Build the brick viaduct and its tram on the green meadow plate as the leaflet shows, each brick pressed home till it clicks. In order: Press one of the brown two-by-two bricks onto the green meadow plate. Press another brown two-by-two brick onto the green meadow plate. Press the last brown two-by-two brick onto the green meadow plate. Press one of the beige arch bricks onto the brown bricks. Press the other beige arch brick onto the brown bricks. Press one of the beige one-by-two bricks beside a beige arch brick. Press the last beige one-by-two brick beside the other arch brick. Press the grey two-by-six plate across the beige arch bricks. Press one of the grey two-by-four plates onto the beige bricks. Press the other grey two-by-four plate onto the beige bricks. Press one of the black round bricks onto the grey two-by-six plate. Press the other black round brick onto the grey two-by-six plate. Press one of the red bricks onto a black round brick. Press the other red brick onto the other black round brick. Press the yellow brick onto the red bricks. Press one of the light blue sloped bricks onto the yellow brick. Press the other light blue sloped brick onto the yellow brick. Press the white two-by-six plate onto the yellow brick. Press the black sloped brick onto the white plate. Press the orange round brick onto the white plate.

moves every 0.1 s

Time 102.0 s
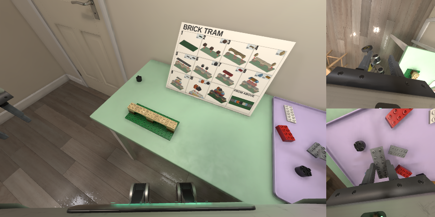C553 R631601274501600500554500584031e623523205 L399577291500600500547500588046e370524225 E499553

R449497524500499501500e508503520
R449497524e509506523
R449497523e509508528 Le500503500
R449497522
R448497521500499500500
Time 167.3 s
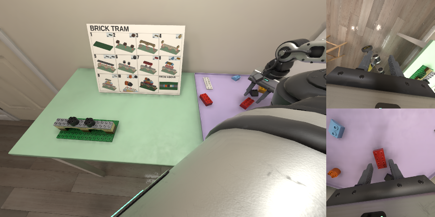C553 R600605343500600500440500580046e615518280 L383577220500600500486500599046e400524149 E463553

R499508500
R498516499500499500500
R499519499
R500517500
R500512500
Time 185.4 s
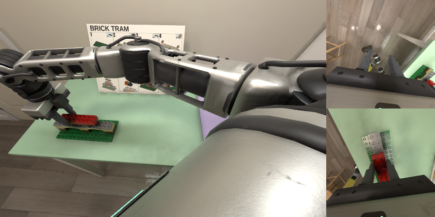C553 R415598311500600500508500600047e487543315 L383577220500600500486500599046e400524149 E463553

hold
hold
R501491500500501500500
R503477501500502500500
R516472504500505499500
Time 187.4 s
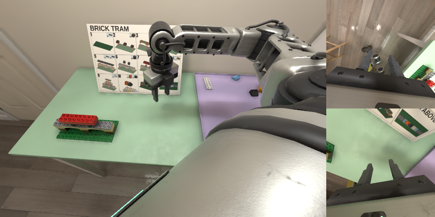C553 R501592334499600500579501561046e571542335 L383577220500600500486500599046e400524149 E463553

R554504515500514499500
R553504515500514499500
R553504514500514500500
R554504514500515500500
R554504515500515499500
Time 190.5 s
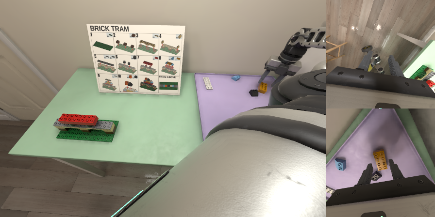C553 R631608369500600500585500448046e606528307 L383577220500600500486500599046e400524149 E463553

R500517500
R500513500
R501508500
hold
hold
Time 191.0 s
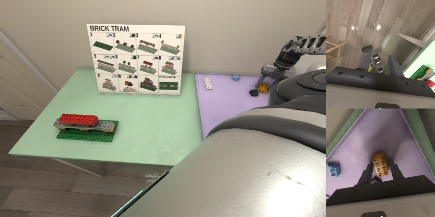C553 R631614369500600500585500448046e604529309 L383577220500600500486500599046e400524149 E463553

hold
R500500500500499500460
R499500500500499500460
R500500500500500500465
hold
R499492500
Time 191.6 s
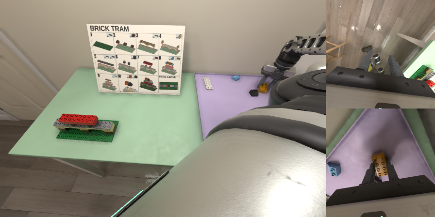C553 R631614369500600500586500448030e604529309 L383577220500600500486500599046e400524149 E463553

R498476500500499500500
R488469496500496500500
R470473491500490500500e514484473
R456481487500486500500e513486472
R449488486500486501500e509488478
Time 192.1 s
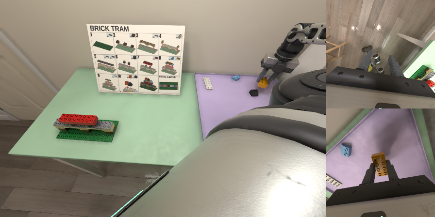C553 R620601366501600500592499460030e610522298 L383577220500600500486500599046e400524149 E463553

R447493485500486501500e506491483
R447495485500485501500
R447495485499485501500
R447494484499485501500
R447494484499485500500
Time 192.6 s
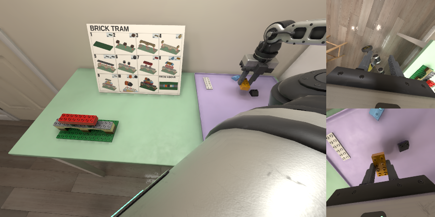C553 R591598357500600500599500487030e611518293 L383577220500600500486500599046e400524149 E463553

R447494485500486500500
R447495485500486501500e497505509
R447494485500485501500e497509511
R447494485499485500500
R447494485499486500500
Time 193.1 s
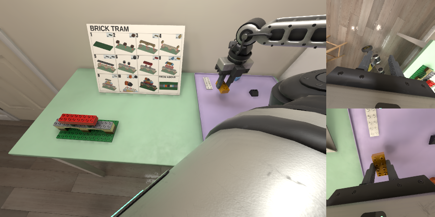C553 R562594349500600500599500515030e609521298 L383577220500600500486500599046e400524149 E463553

R447495485500486500500
R447495485500485501500
R448495485500485501500
R448495485500486500500
R447495485500486500500
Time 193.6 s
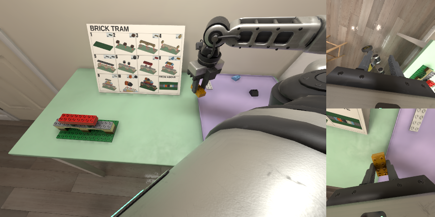C553 R533592341500600501591500541030e600530314 L383577220500600500486500599046e400524149 E463553

R447496485499485500500
R447496485499485500500
R447496485500486500500e452517533
R447496485500486501500
R447495485500485501500
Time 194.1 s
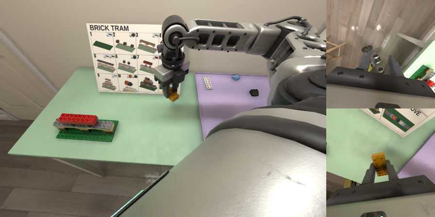C553 R504589333500600500577500564030e576540333 L383577220500600500486500599046e400524149 E463553

R447496485500485500500
R447497485500485500500
R447497485500486500500
R448497485500486501500
R448497485500485501500
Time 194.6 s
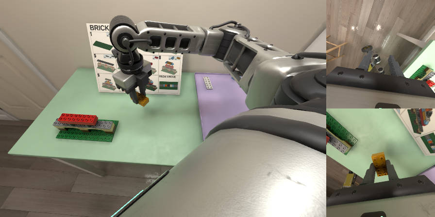C553 R475587325500600500556500583030e545544340 L383577220500600500486500599046e400524149 E463553

R447497485500485501500
R447496485501486501500
R447496484501486500500
R447496485500485500500
R447497485500485501500
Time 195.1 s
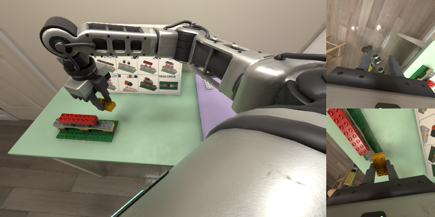C553 R446585317501600500531500595030e514542335 L383577220500600500486500599046e400524149 E463553

R449498486500486501500
R451499486500487501500
R460503489500489501500
R474510493500492501500
R487511498500495501500
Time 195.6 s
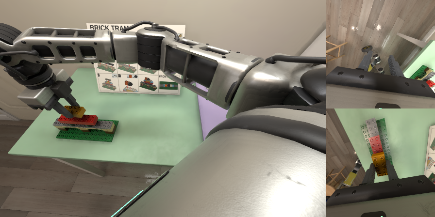C553 R424586310501600500509500600030e494539323 L383577220500600500486500599046e400524149 E463553

R495508500
R499504501
hold
R501501500
hold
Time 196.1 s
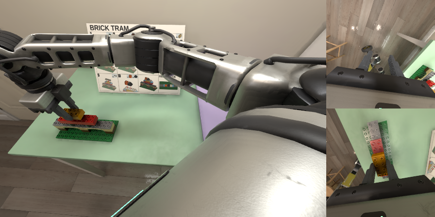C553 R423588310500600500507500600030e493540322 L383577220500600500486500599046e400524149 E463553

hold
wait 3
R500504501
R500508501
R500507500
R500504500
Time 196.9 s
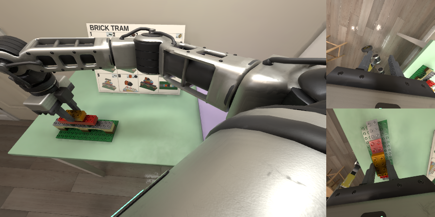C553 R423591310500600500507500600030e493542322 L383577220500600500486500599046e400524149 E463553

R500503500
R500504500
R500506500
R500509500
R500513500
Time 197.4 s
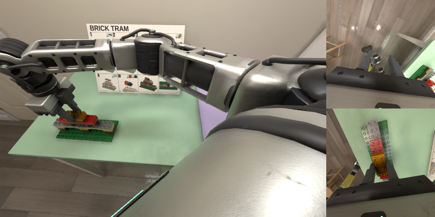C553 R422592310500600500507500600030e493542323 L383577220500600500486500599046e399524149 E463553

R500517500
R500515500
R500514500
R500508500
R500503500
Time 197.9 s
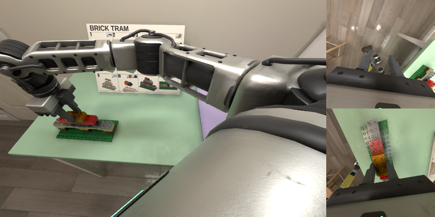C553 R422592310500600500507500600030e493542322 L383577220500600500486500599046e399524149 E463553

R500502500
R500501500
hold
hold
R500501500500500500516
hold
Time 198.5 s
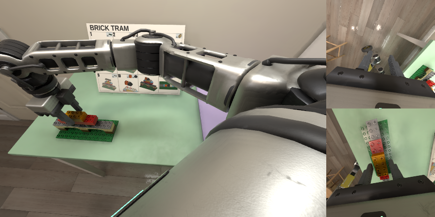C553 R423593310500600500507500600046e494542322 L383577220500600500486500599046e400524149 E463553

R500501500
hold
R500493500
R501480500500501500500
R507474503500507500500
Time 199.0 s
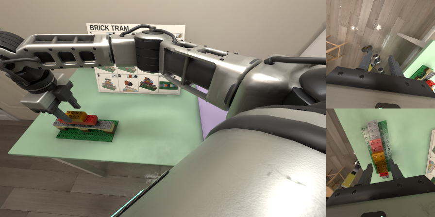C553 R423587310500600500509500600046e494540323 L383577220500600500486500599046e400524149 E463553

R519480508500515500500
R531490514500522500500
R541498519499527500500
R547503521499530500500
R549504521500531500500e548504522
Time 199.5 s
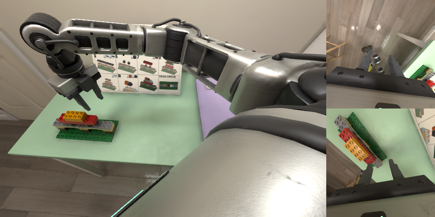C553 R443584319499600500553500585046e510541334 L383577220500600500486500599046e400524149 E463553

R549505521500531499500e549497519
R549505521499531499500
R549505521499532500500
R550505522500532500500
R549505522500531499500
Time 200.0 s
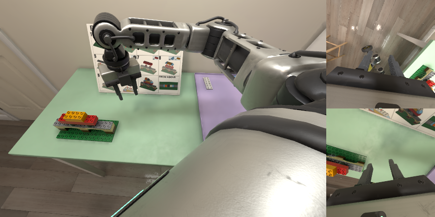C553 R470587331499600500592501540046e538542341 L383577220500600500486500599046e400524149 E463553

R549505521500531499500
R549505521500531499500
R549505522500531500500
R548505522499531500500
R548505521499531500500
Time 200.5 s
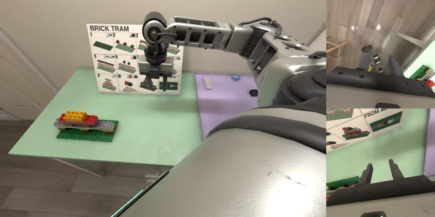C553 R497589342499600500598501482046e566542337 L383577220500600500486500599046e400524149 E463553

R548506521500531499500
R549506521500531499500
R549506521500531500500
R549506521500531500500
R549506522500531500500
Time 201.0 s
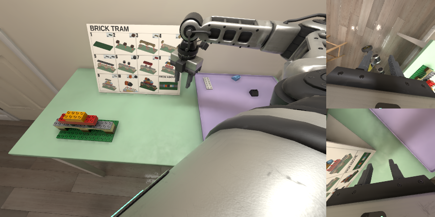C553 R523593354500600500571500430046e588537326 L383577220500600500486500599046e400524149 E463553

R548506522500531500500
R548507521500531500500
R549507521500531499500
R549507521500531499500
R548507521500531500500
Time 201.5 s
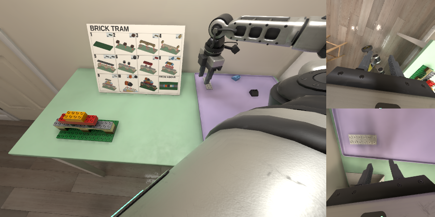C553 R550597365500600500520500402046e599530315 L383577220500600500486500599046e400524149 E463553

R548507521500531500500
R549507521501531500500
R549508521500531500500
R548508521500531500500
R548508521500531499500
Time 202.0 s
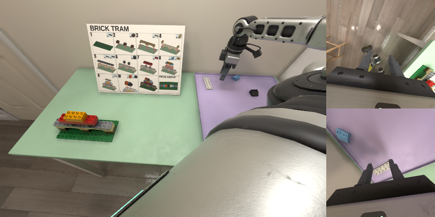C553 R577601377499600500461499408046e602528311 L383577220500600500486500599046e400524149 E463553

R548507521500531499500
R547507521500530500500
R546507520501529500500
R539506517501525499500
R530505514500520499500
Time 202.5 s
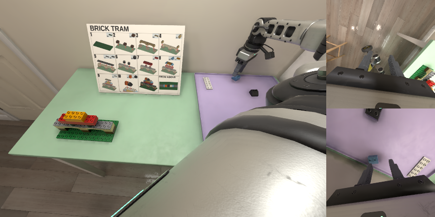C553 R600604387500600500420500440046e599532316 L383577220500600500486500599046e400524149 E463553

R519503509500513499500
R508501505
R502500501
R500500500500500500500
R500500500
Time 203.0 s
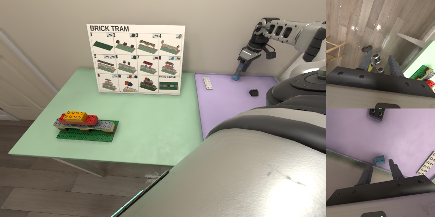C553 R604605388500600500415500447046e596534319 L383577220500600500486500599046e400524149 E463553

hold
hold
hold
R500502500500500500495
R501504501
R501507501
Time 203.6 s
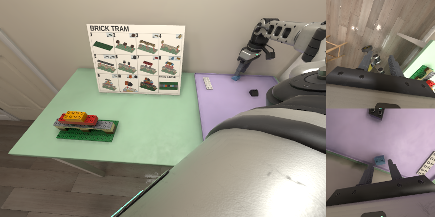C553 R604606389500600500415500447041e596535319 L383577220500600500486500599046e400524149 E463553

R501510501
R500515501
R500517501
R500514500
R501510500
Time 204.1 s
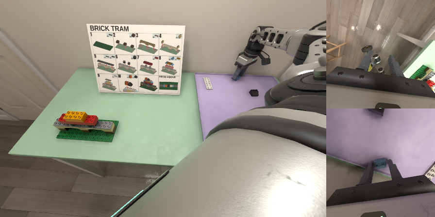C553 R604613389500600500415500447041e594538321 L383577220500600500486500599046e400524149 E463553

R500505500
hold
hold
R500500500500500500460
hold
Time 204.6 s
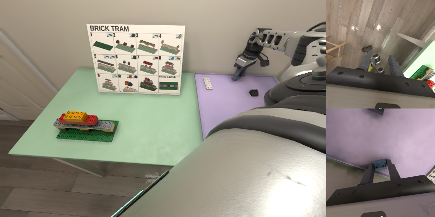C553 R604614389500600500415500447030e593538321 L383577220500600500486500599046e400524149 E463553

R500500500
hold
R500497500
R500483500
R499470499501498500500
R491469495500491500500
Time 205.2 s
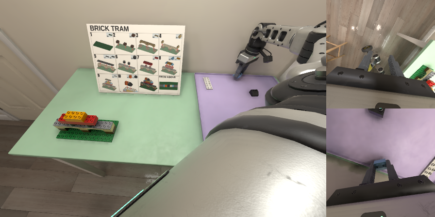C553 R604607389500600500416500446030e596535319 L383577220500600500486500599046e400524149 E463553

R481475491500483500500
R468483485500475500500
R457488480499470500500
R451491477499467500500
R450492476499466501500
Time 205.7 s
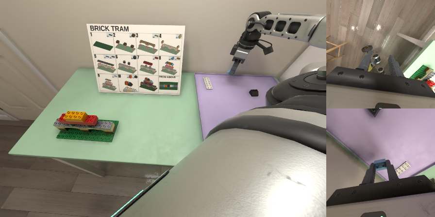C553 R586598381501600501450501413030e602528312 L383577220500600500486500599046e400524149 E463553

R450493476499466501500e505498495
R450493476499466501500e501501499
R449492477500466500500e499503502
R450492476500466500500
R450493476499466500500
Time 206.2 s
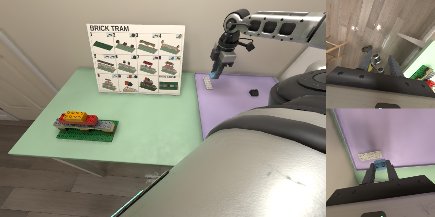C553 R558593368500600501512501401030e603528311 L383577220500600500486500599046e400524149 E463553

R450493477499466500500
R449493477499466500500
R450493477500466501500
R450494476500466501500
R450494476500467500500e476511523
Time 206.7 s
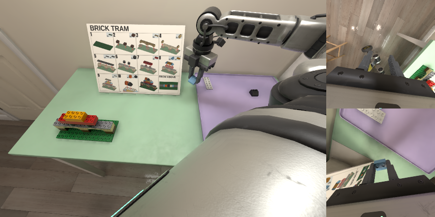C553 R531590355500600500570500429030e595533320 L383577220500600500486500599046e400524149 E463553

R449494476500467500500
R449494477499466500500
R450494477499466500500
R450494477500467500500
R450495476500467500500
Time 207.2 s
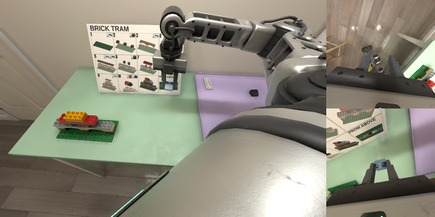C553 R503587342500600500599500485030e574540334 L383577220500600500486500599046e400524149 E463553

R450495476500466500500
R450495476500466501500
R450495476500467501500e447500510
R449496476500467500500
R449496476500466500500
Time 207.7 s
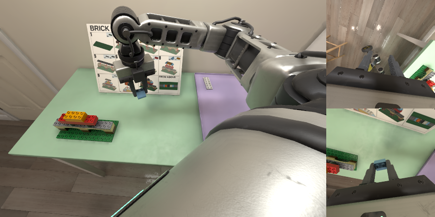C553 R476584329500600500588500547030e545542341 L383577220500600500486500599046e400524149 E463553

R450496476500466500500e446493498
R450495477500466501500e449486495
R450495476500466501500e451488491
R450496476500467500500e450490486
R452497478500468500500e452494482
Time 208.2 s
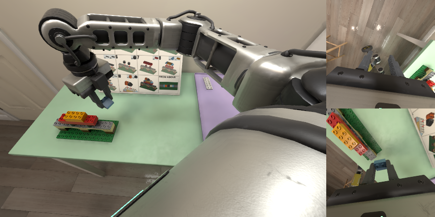C553 R448582316501600500542499591030e516537337 L383577220500600500486500599046e400524149 E463553

R457499480500471501500e459497481
R469506485500478501500e472499485
R481511492500486501500e483502490
R492510497500493501500
R498506499
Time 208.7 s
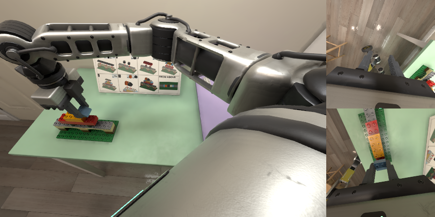C553 R434585309500600501507499600030e502537330 L383577220500600500486500599046e400524149 E463553

R500503500
hold
hold
hold
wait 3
R501503500
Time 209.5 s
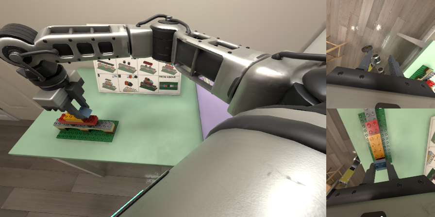C553 R434585309500600501508500600030e502538330 L383577220500600500486500599046e400524149 E463553

R502506500499500501500
R501511500
R500513500
R499512500
R499508500
